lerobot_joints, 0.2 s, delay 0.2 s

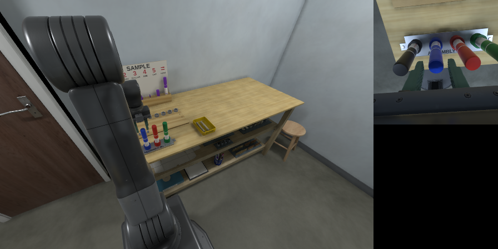R joints 1 24 92 0 64 0, 488 -72 986, 0 0 -100, -2 -100 0, 41. Torso joints 421. Base. Camera -94 -39 1471, 68 -35 -65, -46 -89 0
{"j1.pos": 0.9, "j2.pos": 23.9, "j3.pos": 92.4, "j4.pos": -0.1, "j5.pos": 63.8, "j6.pos": 0.4, "grip.pos": 37, "t1.pos": 420.8, "forward.pos": 0.0, "left.pos": 0.0, "turn_left.pos": 0.0}

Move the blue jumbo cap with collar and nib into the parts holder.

{"j1.pos": 1.0, "j2.pos": 27.9, "j3.pos": 95.8, "j4.pos": 0.0, "j5.pos": 56.4, "j6.pos": 0.4, "grip.pos": 37, "t1.pos": 420.8, "forward.pos": 0.0, "left.pos": -0.1, "turn_left.pos": 0.0}
